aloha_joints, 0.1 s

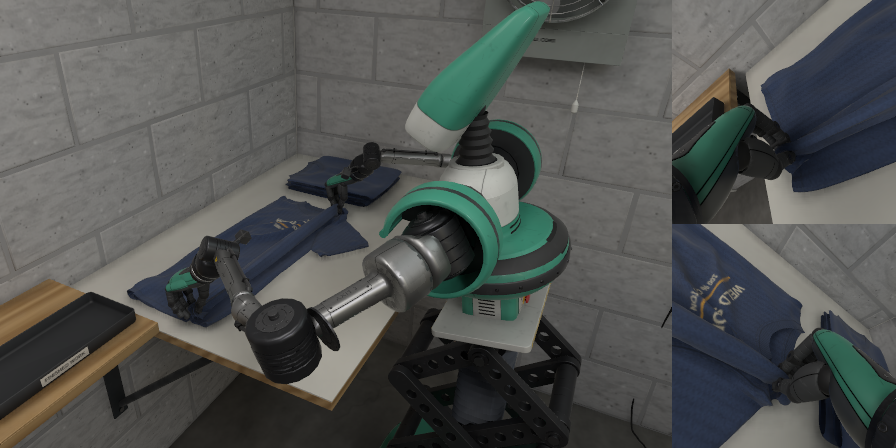R joints 31 67 -27 111 44 -63 42, 538 -342 834, 3 1 -100, 99 -13 3, 0, tips 14 34 126, 21 44 123, 4 45 124, -13 47 121, -27 49 110. L joints 68 62 -68 104 49 -58 48, 582 257 833, 2 -4 -100, -100 1 -2, 0, tips 17 -40 124, 21 -55 126, 5 -53 125, -13 -47 122, -28 -49 109. Torso joints 209. Base. Camera -141 969 1563, 41 -78 -47, -89 -47 1
[1.187, 1.078, -1.187, 1.809, 0.850, -1.005, 0.836, 0.00, 0.017, -0.040, 0.124, 0.021, -0.055, 0.126, 0.005, -0.053, 0.125, -0.013, -0.047, 0.122, -0.028, -0.049, 0.109, 0.538, 1.166, -0.472, 1.935, 0.769, -1.105, 0.739, 0.00, 0.014, 0.034, 0.126, 0.021, 0.044, 0.123, 0.004, 0.045, 0.124, -0.013, 0.047, 0.121, -0.027, 0.049, 0.110, 0.209, 0.000, 0.000, 0.000]

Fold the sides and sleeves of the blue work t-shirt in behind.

[1.191, 1.074, -1.185, 1.813, 0.849, -1.014, 0.839, 0.00, 0.021, -0.078, 0.101, 0.019, -0.031, 0.114, 0.005, -0.042, 0.120, -0.013, -0.047, 0.122, -0.028, -0.049, 0.109, 0.537, 1.167, -0.471, 1.935, 0.770, -1.104, 0.738, 0.00, 0.021, 0.081, 0.100, 0.018, 0.026, 0.113, 0.005, 0.036, 0.119, -0.013, 0.047, 0.121, -0.027, 0.050, 0.110, 0.209, 0.000, 0.000, 0.000]
